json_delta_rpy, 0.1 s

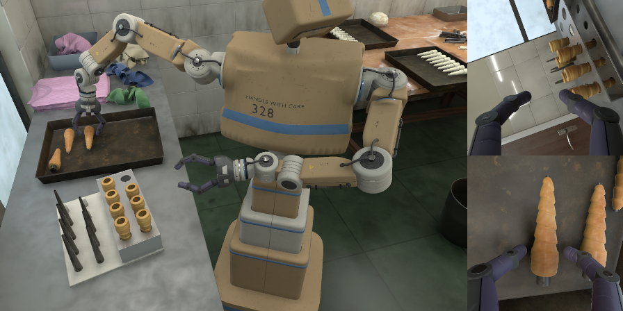R 32 -782 27, 19 -12 -97, 50 -84 20, 50, tips 0 -33 146, 0 33 147. L 359 -244 201, 26 -96 -11, 25 18 -95, 38, tips 0 27 146, 0 -27 147. Base. Camera 1025 70 863, -75 -19 -63, -24 97 0

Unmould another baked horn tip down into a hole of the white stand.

{"right": {"grip": 0.31}}
